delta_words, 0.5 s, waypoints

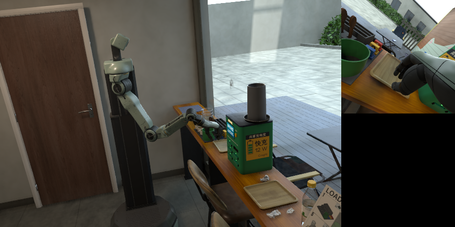R 230 804 1832, 16 99 3, 98 -17 14, 21, tips 20 36 149, 30 76 150, 8 76 150, -13 48 80. Base. Camera 881, -3 31 95, 99 11 0

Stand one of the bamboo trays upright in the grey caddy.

R right 3 down 29 near 7 cw 1 open 1i501499500m500499500r500500501
